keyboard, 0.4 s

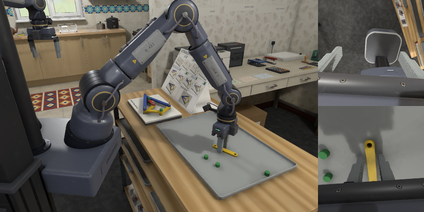R 238 517 708, -1 100 0, 67 1 74, 27. L -533 209 1033, 0 100 0, 99 0 -14, 110. Base. Camera 536, -1 42 91, 100 2 0

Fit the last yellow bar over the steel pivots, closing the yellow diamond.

R> x27
